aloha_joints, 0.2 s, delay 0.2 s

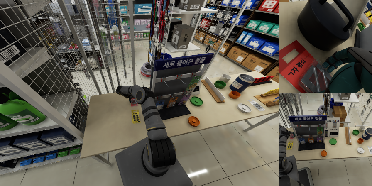R joints 20 75 38 61 105 -81 -44, 561 -104 15, 0 1 -100, -26 -97 -1, 55, tips 13 6 105, 18 73 105, 3 73 105. Torso joints 572. Base. Camera 11 122 765, 61 -32 -73, -46 -89 0
[0.354, 1.317, 0.666, 1.067, 1.829, -1.417, -0.765, 0.68, 0.013, 0.006, 0.105, 0.018, 0.073, 0.105, 0.003, 0.073, 0.105, 0.572, 0.000, 0.000, 0.000]

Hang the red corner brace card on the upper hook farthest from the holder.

[0.374, 1.242, 0.681, 1.135, 1.839, -1.433, -0.750, 0.50, 0.014, 0.020, 0.104, 0.017, 0.063, 0.105, 0.003, 0.067, 0.105, 0.572, 0.000, 0.000, 0.000]
